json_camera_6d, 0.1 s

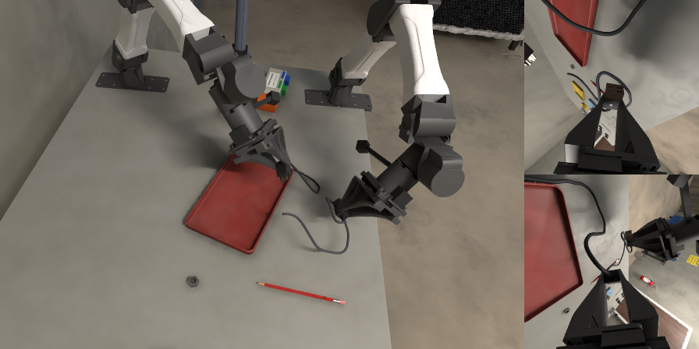R 39 -24 770, 51 83 23, 79 -35 -49, 24. L 168 70 782, -66 71 26, 73 52 44, 24. Camera 717, 9 -63 -77
{"right": {"position": [0.039, -0.024, 0.770], "rotation": [0.329, -0.433, 0.839, 0.794, -0.353, -0.494], "gripper": 0.024}, "left": {"position": [0.168, 0.070, 0.782], "rotation": [-0.176, -0.479, 0.860, 0.731, 0.522, 0.440], "gripper": 0.024}}

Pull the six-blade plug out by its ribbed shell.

{"right": {"position": [0.029, -0.023, 0.779], "rotation": [0.337, -0.357, 0.871, 0.860, -0.259, -0.439], "gripper": 0.014}, "left": {"position": [0.167, 0.070, 0.791], "rotation": [0.006, -0.446, 0.895, 0.792, 0.548, 0.267], "gripper": 0.014}}
